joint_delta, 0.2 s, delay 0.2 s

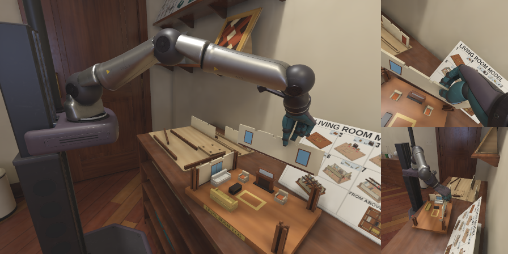R joints 44 67 -7 35 45 66 -69, 629 -420 223, -2 11 -99, 98 19 0, 1, tips 14 38 124, 24 54 125, 6 54 126, -10 43 56, -22 42 51. Torso joints 695. Base. Camera 71 -766 460, 46 83 -32, 88 -48 2

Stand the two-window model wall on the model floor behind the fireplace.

R503517507506503481484499t501517494i498492497m500491496r500500500l500500500 B500500500
